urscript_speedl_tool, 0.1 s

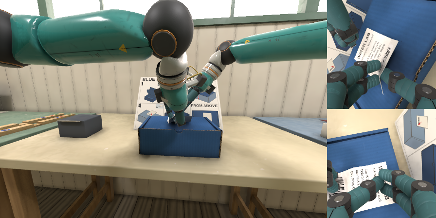R 64 72 424, -60 79 15, 24 0 97, 0, tips 0 -5 145, 12 4 147, -12 5 146. L 38 88 343, 13 71 69, 32 63 -71, 0, tips 0 6 144, 12 -9 146, -12 -8 146. Base. Camera 999, 0 17 98, 100 0 0

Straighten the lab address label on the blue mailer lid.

speedl(in_tool([0.030, -0.022, 0.083, 0.00, 0.00, 0.00]), a=5) # right
rq_move(255) # right
set_thumb([0.000, 0.000, 0.000]) # right
set_index([0.000, 0.000, 0.000]) # right
set_middle([0.000, 0.000, 0.000]) # right
speedl(in_tool([0.000, 0.000, 0.000, 0.00, 0.00, 0.00]), a=5) # left
rq_move(255) # left
set_thumb([0.000, 0.000, 0.000]) # left
set_index([0.000, 0.000, 0.000]) # left
set_middle([0.000, 0.000, 0.000]) # left
set_base([0.000, 0.000, 0.00])
